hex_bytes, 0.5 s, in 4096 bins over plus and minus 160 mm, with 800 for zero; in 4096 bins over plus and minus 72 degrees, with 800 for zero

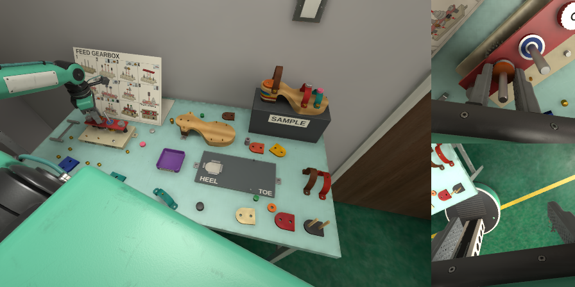R 569 138 130, 0 100 0, 89 0 -46, 110. L -487 577 584, 0 100 0, 42 0 -91, 27. Base. Head 27 52. Camera 660, 0 79 61, 100 0 0

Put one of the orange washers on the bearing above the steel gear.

7FE8068018008008000007F980C83A800800800A74800800800800800
